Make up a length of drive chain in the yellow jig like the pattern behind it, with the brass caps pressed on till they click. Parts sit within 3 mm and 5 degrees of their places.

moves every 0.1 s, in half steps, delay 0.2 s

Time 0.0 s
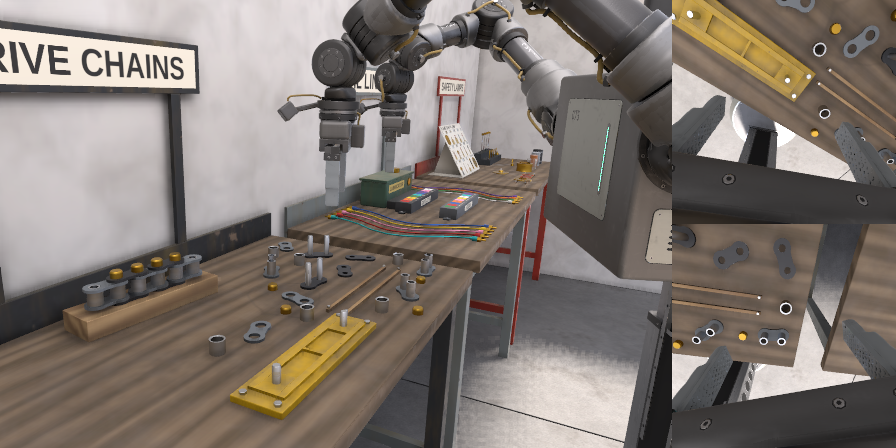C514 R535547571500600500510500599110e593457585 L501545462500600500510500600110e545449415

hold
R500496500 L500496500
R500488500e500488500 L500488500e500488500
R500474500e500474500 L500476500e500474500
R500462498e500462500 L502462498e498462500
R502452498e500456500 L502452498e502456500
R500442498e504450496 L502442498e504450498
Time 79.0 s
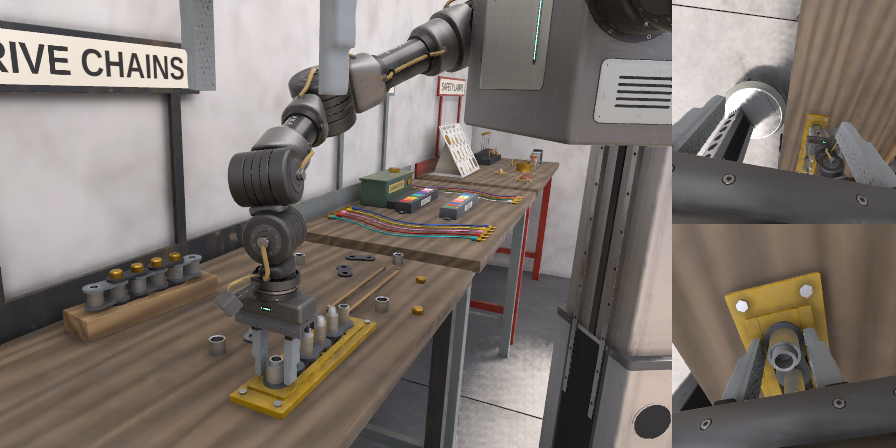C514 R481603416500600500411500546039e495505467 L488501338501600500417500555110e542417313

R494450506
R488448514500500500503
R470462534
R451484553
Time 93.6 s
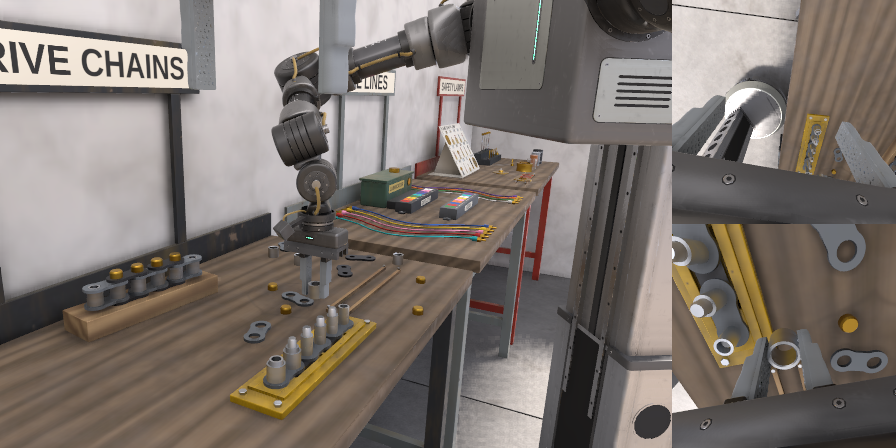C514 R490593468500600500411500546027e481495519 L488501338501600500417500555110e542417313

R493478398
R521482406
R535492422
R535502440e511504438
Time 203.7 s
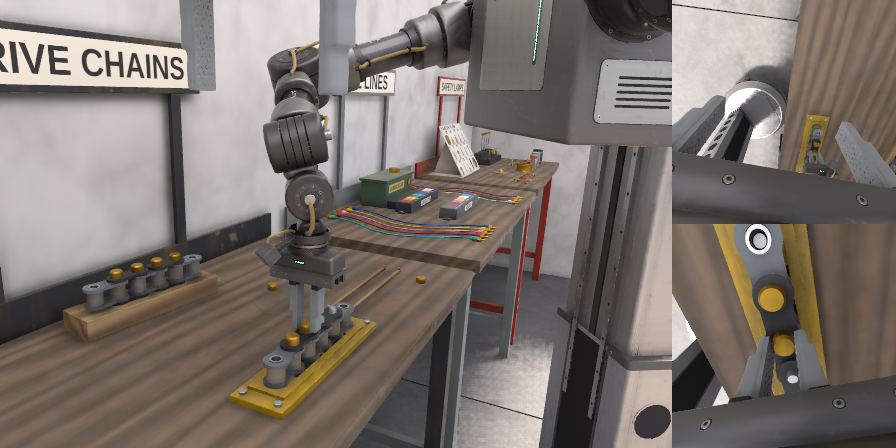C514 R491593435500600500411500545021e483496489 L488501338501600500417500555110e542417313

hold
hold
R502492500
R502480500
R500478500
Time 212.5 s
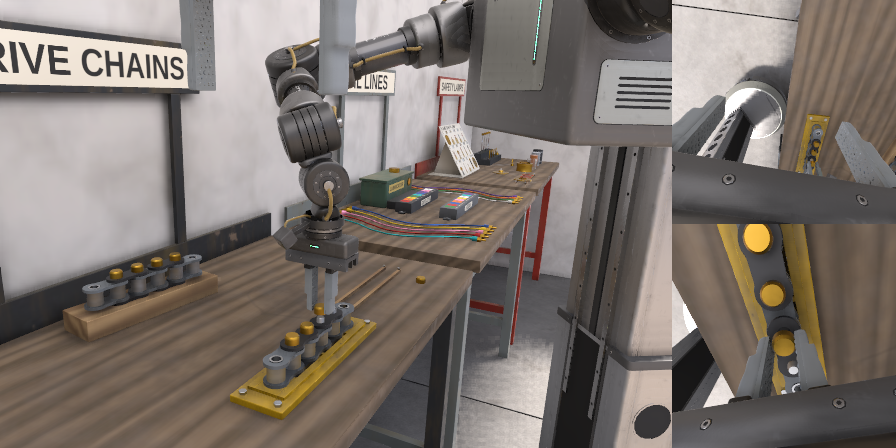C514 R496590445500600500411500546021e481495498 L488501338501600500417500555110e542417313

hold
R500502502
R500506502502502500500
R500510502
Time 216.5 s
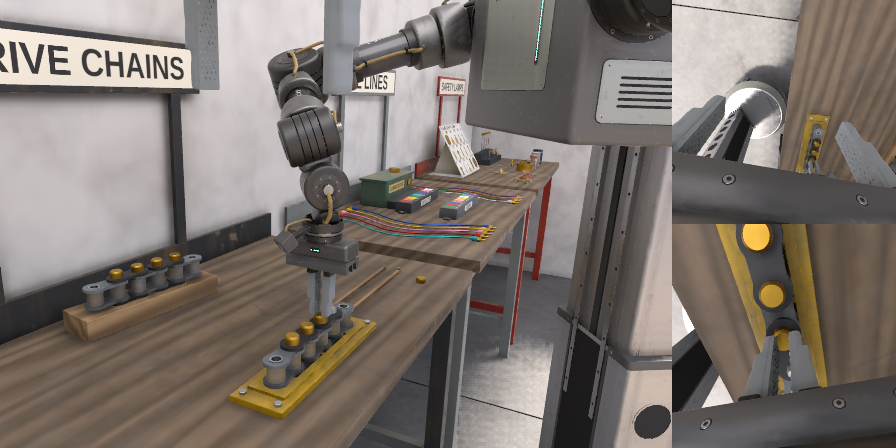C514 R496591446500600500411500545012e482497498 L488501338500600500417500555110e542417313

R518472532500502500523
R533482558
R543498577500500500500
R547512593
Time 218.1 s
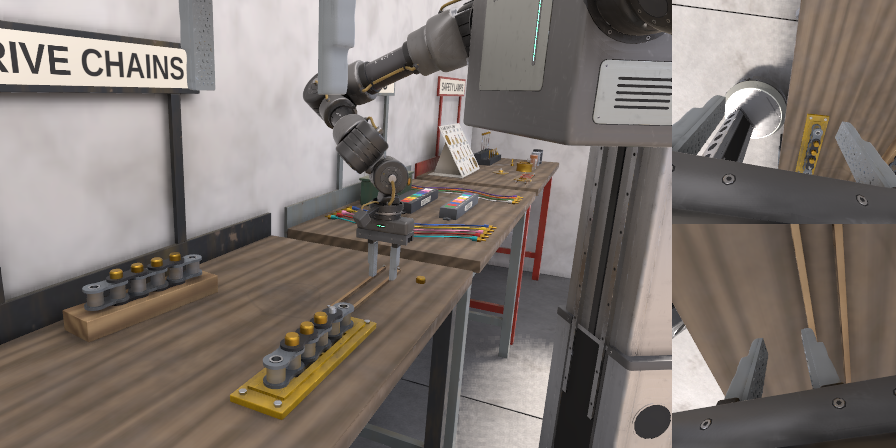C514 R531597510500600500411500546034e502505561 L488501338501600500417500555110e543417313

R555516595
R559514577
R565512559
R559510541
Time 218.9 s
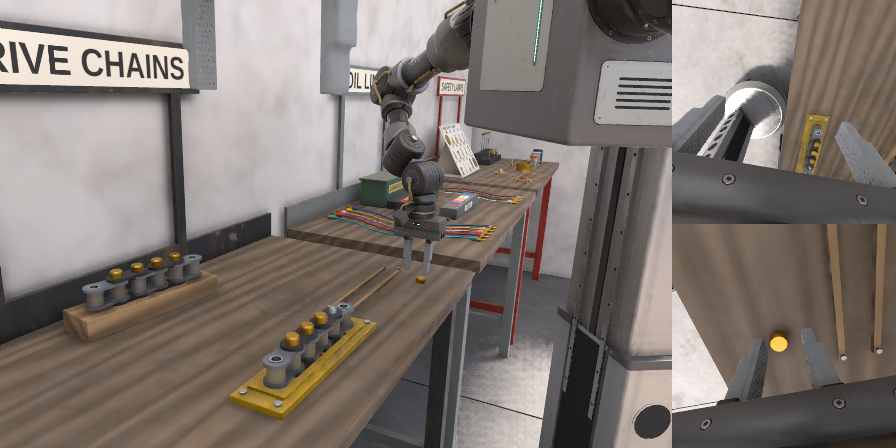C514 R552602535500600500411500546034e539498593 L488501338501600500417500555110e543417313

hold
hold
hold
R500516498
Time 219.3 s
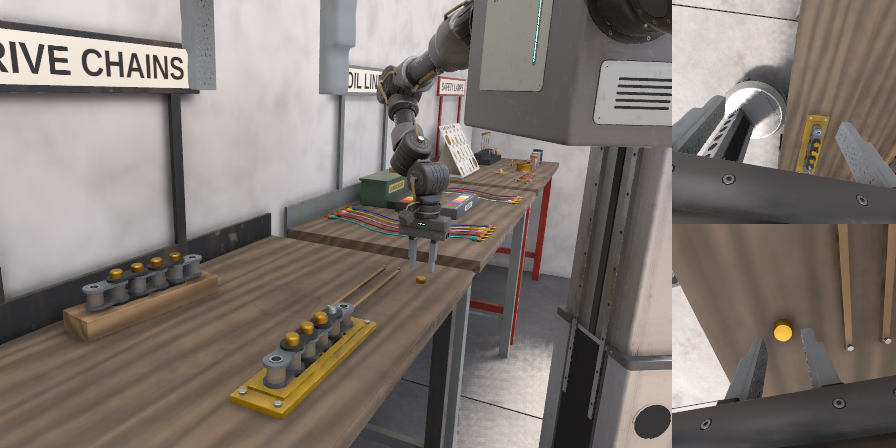C514 R554602536500600500411500546034e541498594 L488501338501600500417500555110e543417313

R500532498
R500536500
R500526502
R500514500
hold
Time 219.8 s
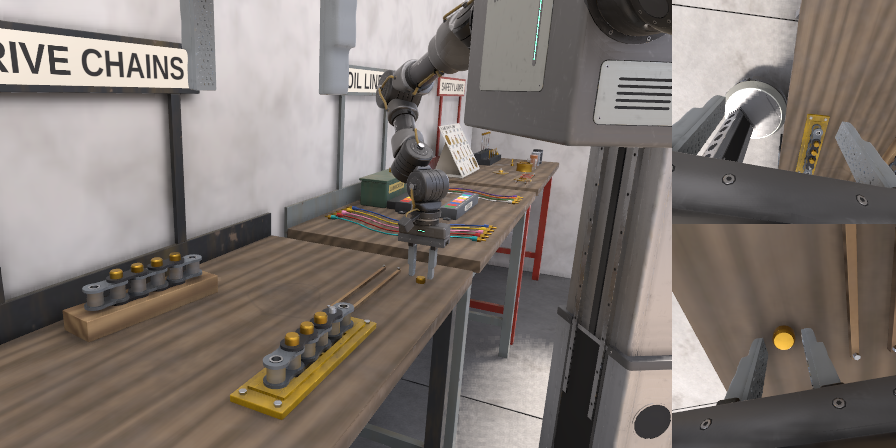C514 R554608536500600500411500546034e541502592 L488501338501600500417500555110e543417313

hold
R500500500500500500465
hold
hold
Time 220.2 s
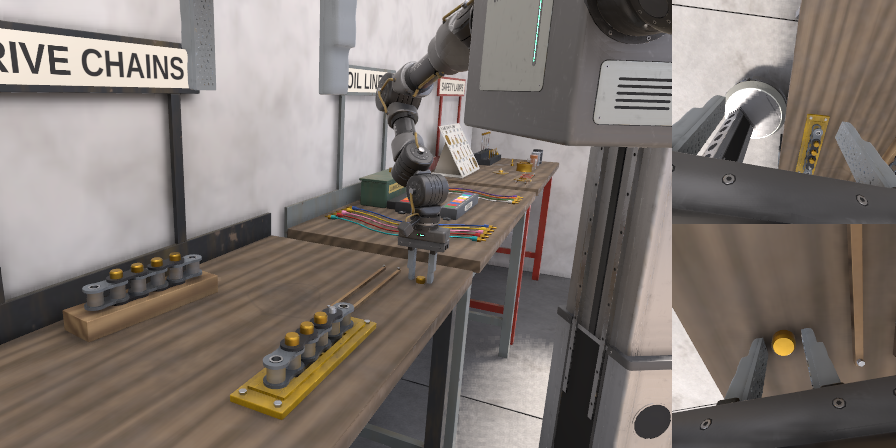C514 R554609536500600500411500546034e541502592 L488501338501600500417500555110e543417313

hold
hold
hold
R500482500
R498466498
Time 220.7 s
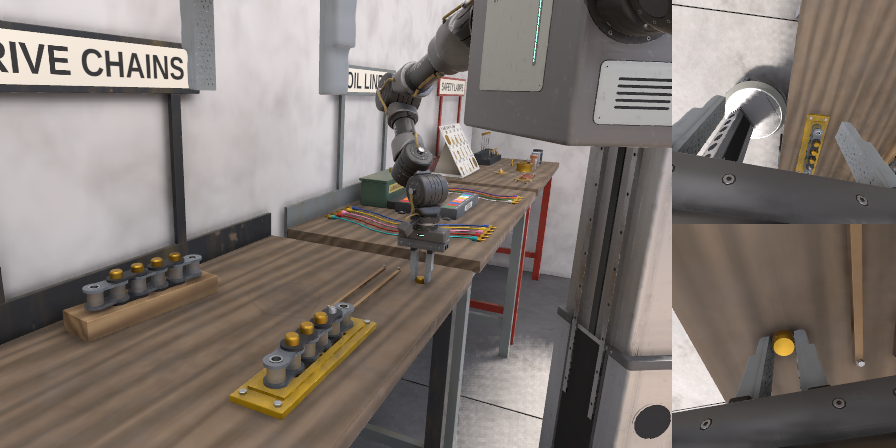C514 R554609536500600500411500546021e541502592 L488501338501600500417500555110e543417313

R486458486e478482498
R468462468
R445470445
R427480431
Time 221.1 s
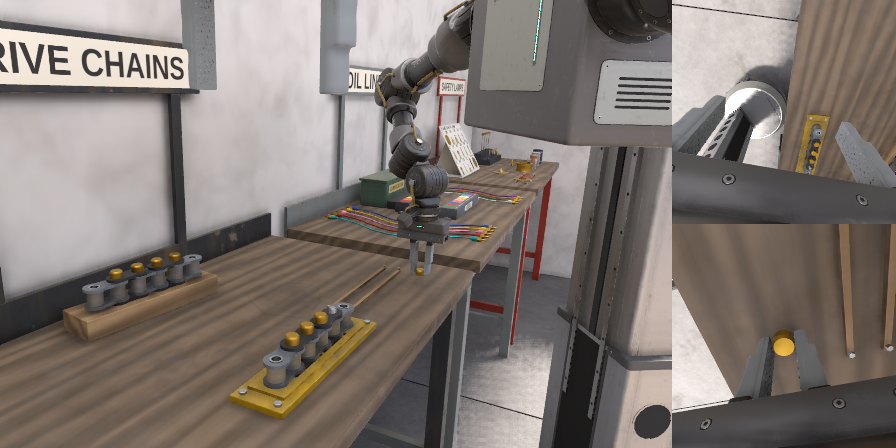C514 R551602533500600499411500546021e537499591 L488501338500600500417500555110e543417313

R415484423
R411484421
R409484417e374492382
R413484417
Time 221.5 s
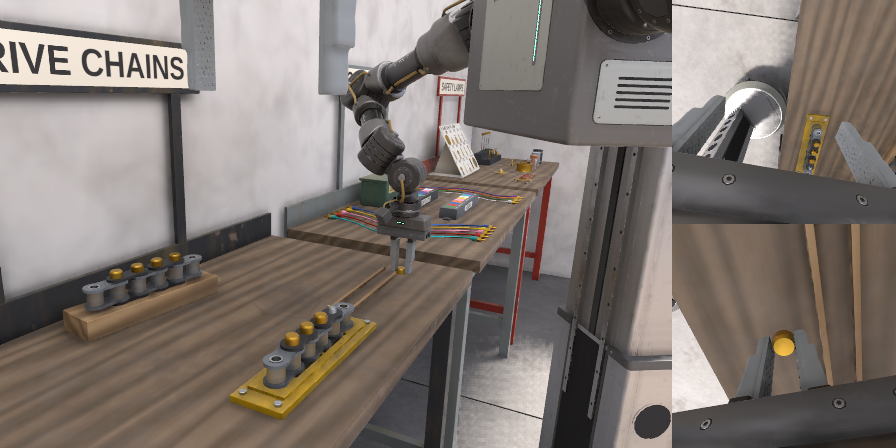C514 R535598519500600499411500546021e512503574 L487501338501600500417500555110e542417313

R413482417
R413482417
R411482415
R413484417
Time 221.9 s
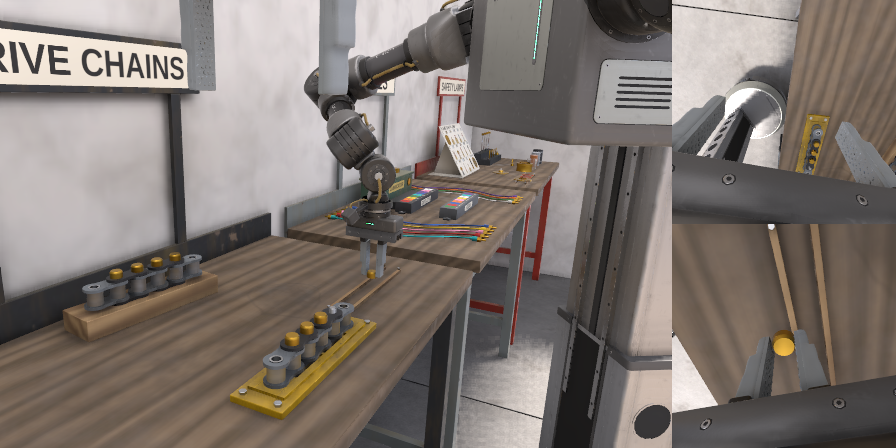C514 R515594500500600500411500546021e494499553 L488501338501600500417500555110e542417313

R417484415e455470417
R421482411e461474415
R433482403e465478410
R451482397
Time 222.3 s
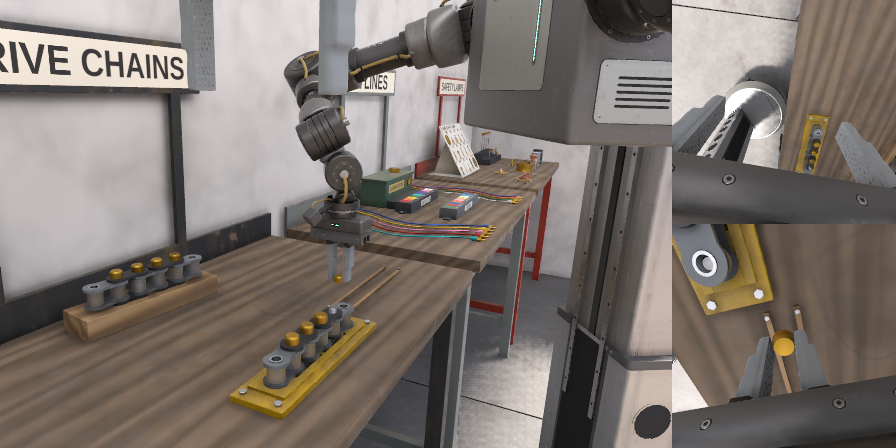C514 R501591485500600500411500546021e485494537 L488501338501600500417500555110e542417313

R485482400
R515484406
R533492422
R535502440
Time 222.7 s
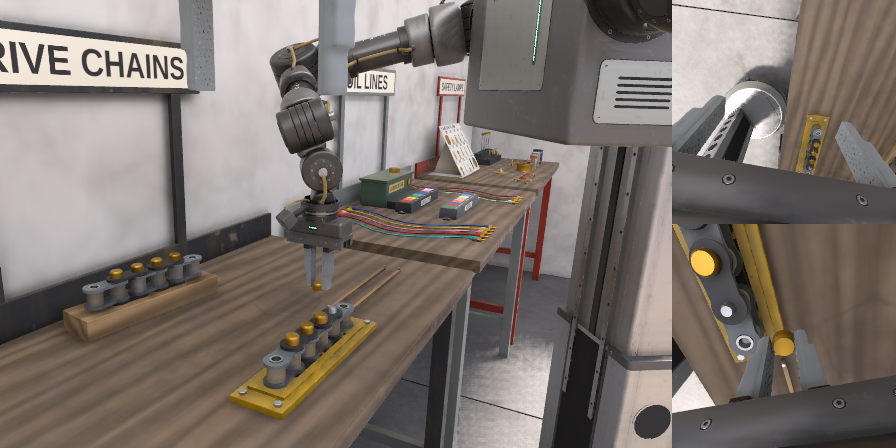C514 R496588465500600500411500546021e481493517 L487501338501600500417500555110e542417313

R525510462
R514514480
R506510492
hold
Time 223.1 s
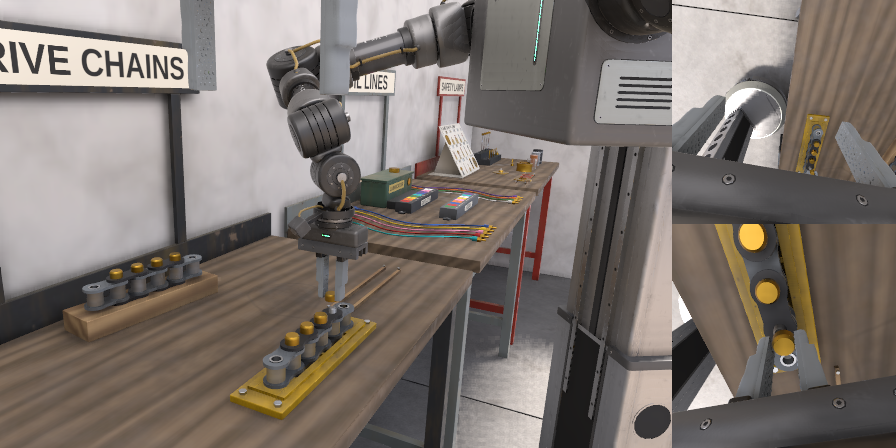C514 R501589456500600500411500546021e481496507 L488501338501600500417500555110e542417313

hold
hold
R500500500
R500504502
R500510502
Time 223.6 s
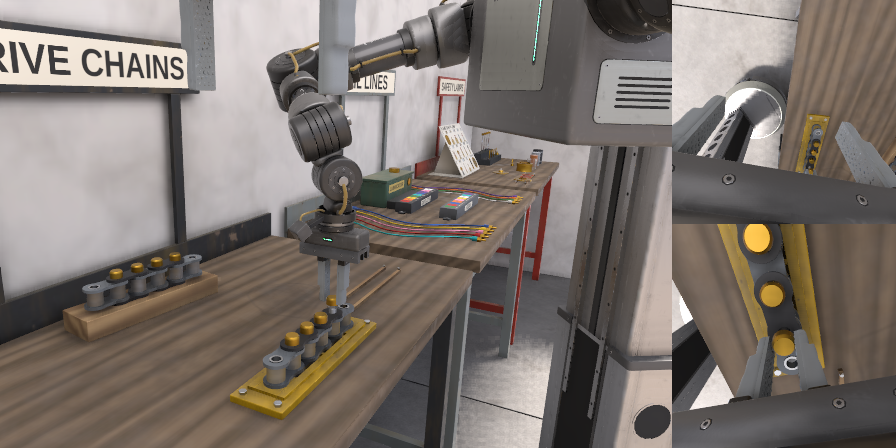C514 R502589455500600500411500546021e481496507 L488501338501600500417500555110e542417313

R500512502
R500512500
R500510500
R500510500
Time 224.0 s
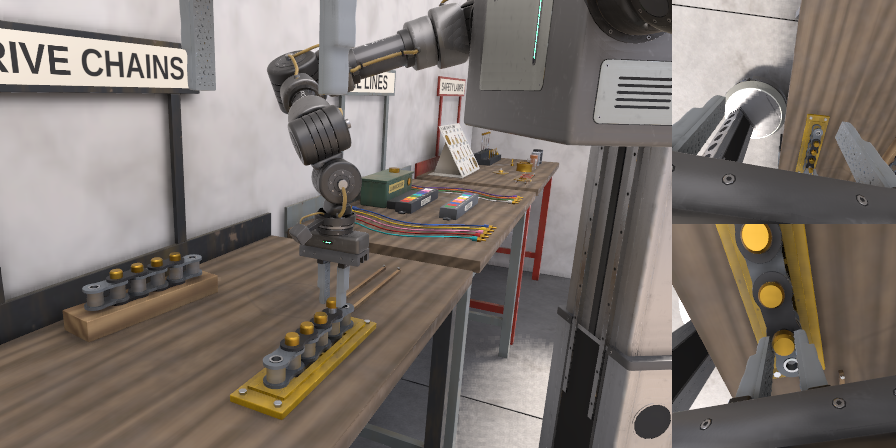C514 R501591456500600500411500546021e482498507 L488501338501600500417500555110e543417313

hold
R500502500
hold
hold
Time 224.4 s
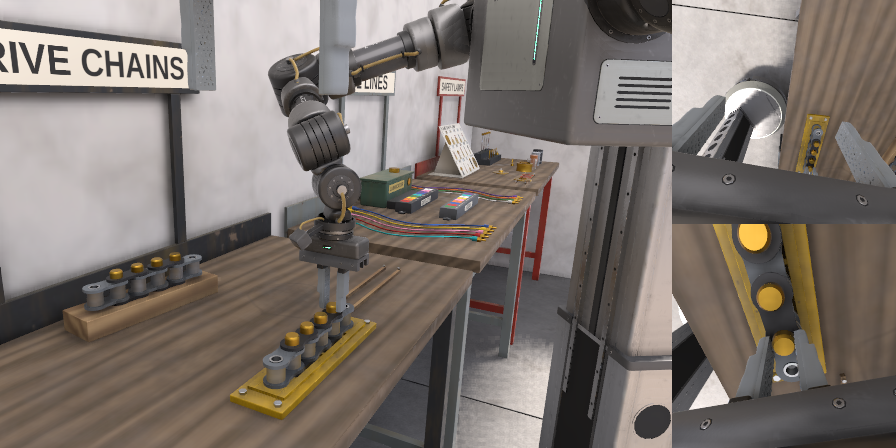C514 R501593455500600500411500546021e482499507 L488501338501600500417500555110e543417313

R500500500500500500511
hold
hold
hold
R500492500
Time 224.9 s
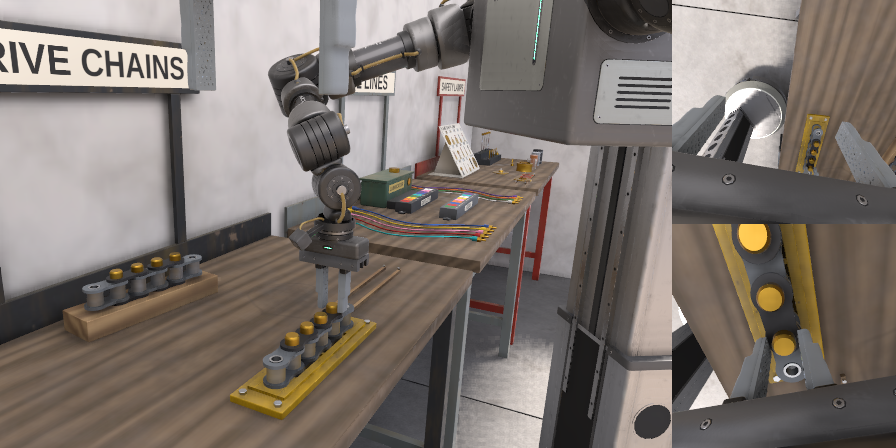C514 R501593455500600500411500546032e482499507 L488501338501600500417500555110e542417313

R500480500
R500476500
hold
hold
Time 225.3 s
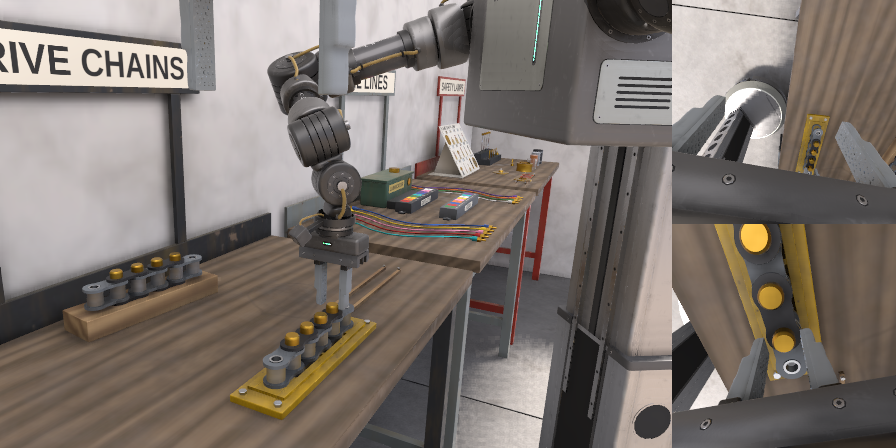C514 R501590455500600500411500546032e481497507 L488501338501600500417500555110e542417313

hold
R500500500500500500479
hold
hold
hold
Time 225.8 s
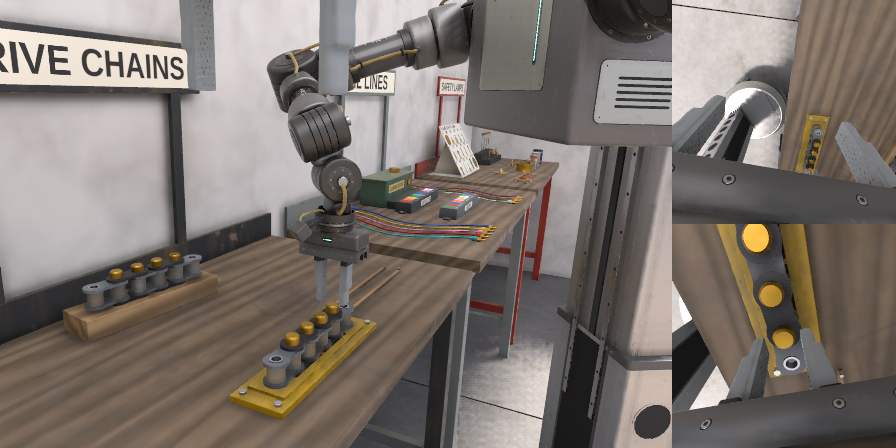C514 R501590455500600500411500546019e481497507 L488501338501600500417500555110e542417313

R502502502
R502510502
R500518502
R500522500e502508496
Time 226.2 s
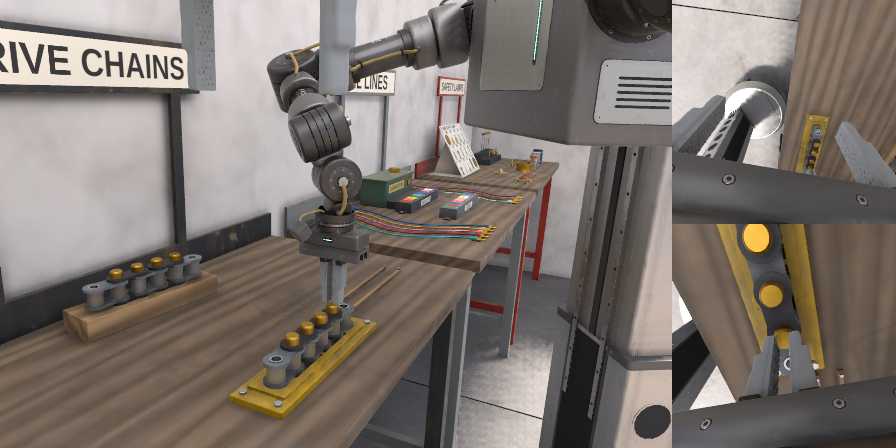C514 R502590455500600500411500546011e481497507 L488501338501600500417500555110e542417313

R500524500
R500526500
hold
hold
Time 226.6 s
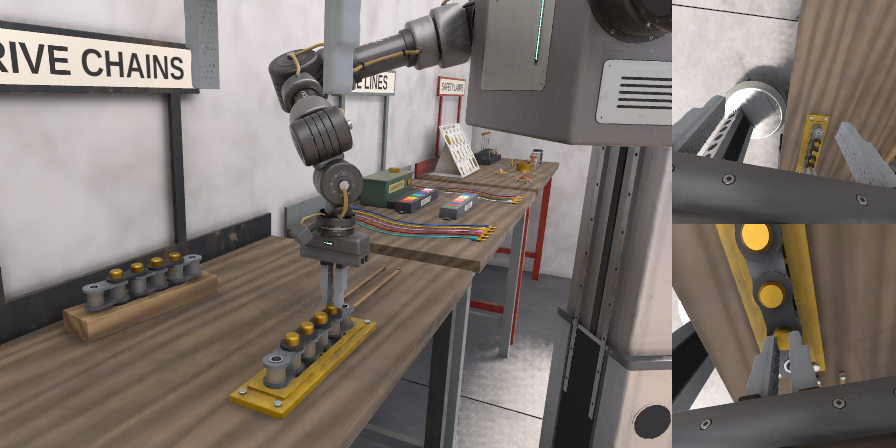C514 R502591455499600500411499546011e481497507 L489501338500600500417500555110e542417313

R500508502
R500490504
R506466520e492470516
R513442538500500500540e484438524
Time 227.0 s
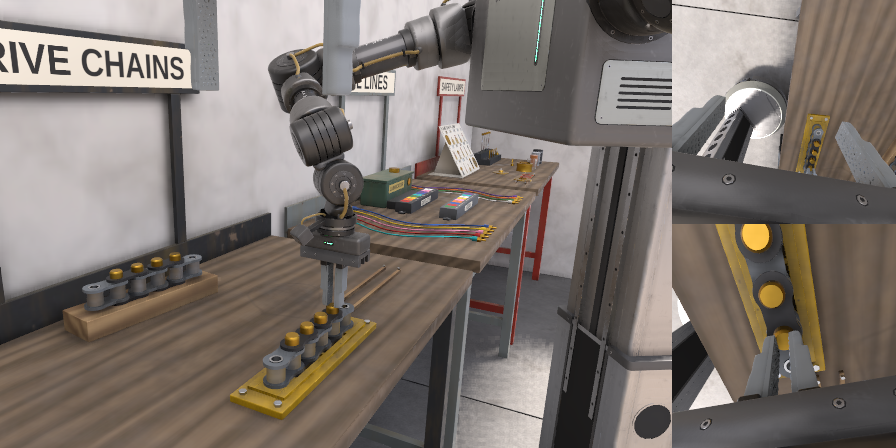C514 R502591456500600500411500545011e481497507 L488501338501600500417500555110e543417313

R523436558500500500540e485434538
R529442568500500500540e491448550
R525454562500500500530e495462550
R517466550e497470540
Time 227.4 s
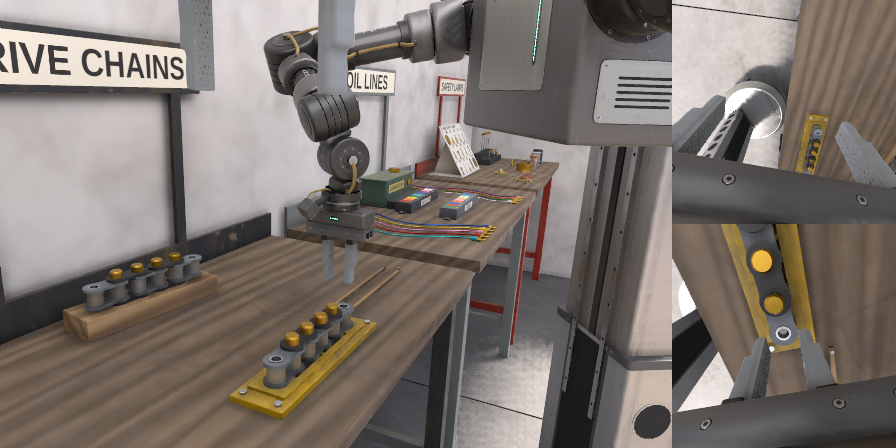C514 R505579466500600500411500546044e479486514 L488501338501600500417500555110e542417313

R512476536
R508484524
R504492510
R502496504
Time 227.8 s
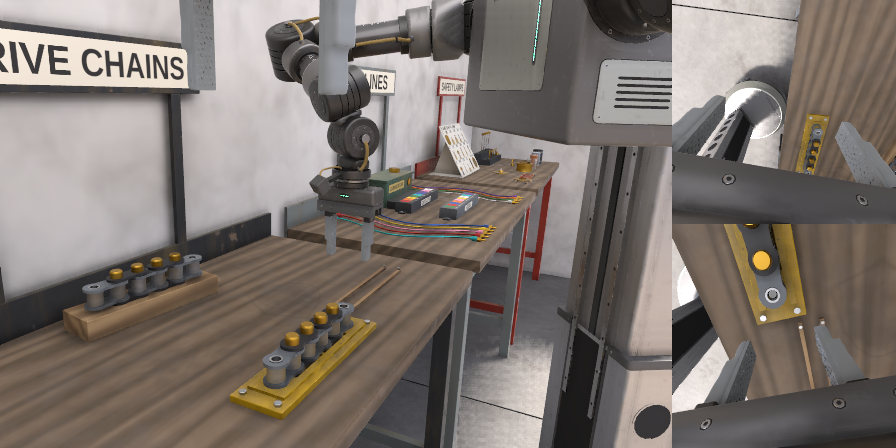C514 R508574474499600500411500546059e478481520 L488501338501600500417500555110e543417313

hold
hold
hold
hold
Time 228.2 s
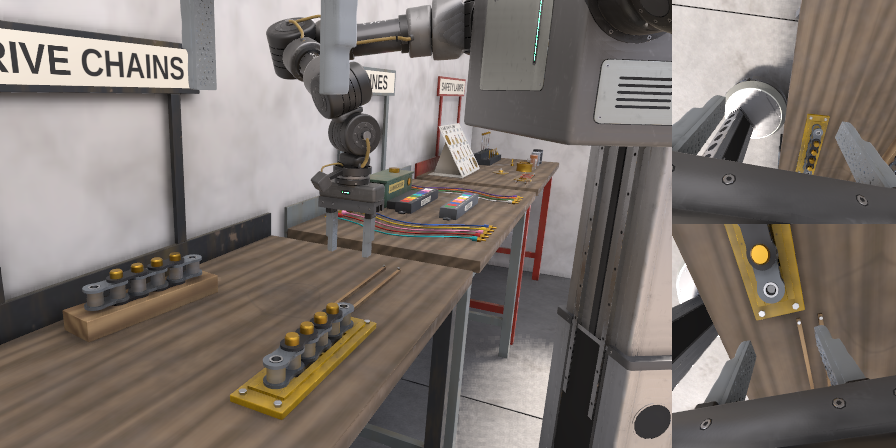C514 R508573474500600500411500546059e479480521 L488501338501600500417500555110e543417313

hold
hold
hold
hold
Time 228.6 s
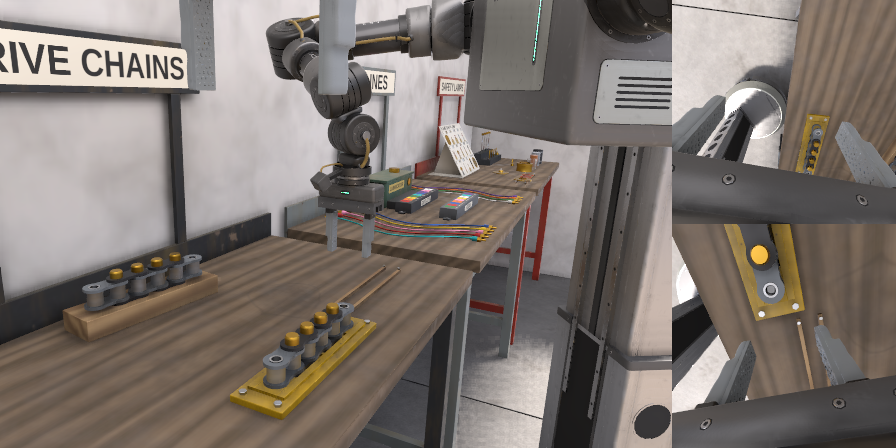C514 R508573474500600500411500546059e479480521 L488501338501600500417500555110e542417313

hold
hold
hold
hold
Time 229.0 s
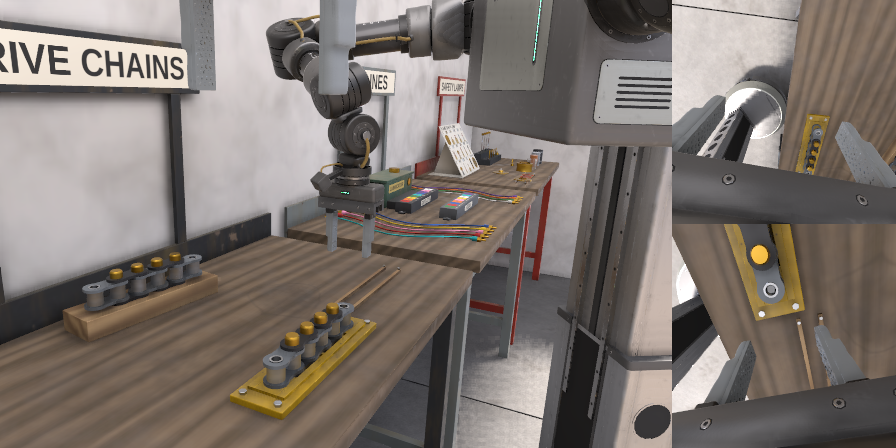C514 R508573474500600500411500546059e479480521 L488501338501600500417500555110e542417313

done
